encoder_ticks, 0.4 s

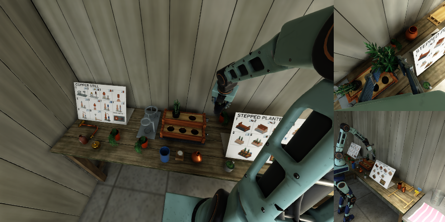R joints 25 12 25 118 -39 28 54, 553 -77 309, 46 -22 -86, -41 -91 2, 54. Torso joints 420. Base. Camera 1 147 759, 70 11 -71, 15 -99 0
2329,2180,2332,3393,1604,2364,2660,54,420,0,0,2048

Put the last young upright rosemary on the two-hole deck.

2177,2282,2300,3373,1408,2359,2917,44,420,0,0,2048
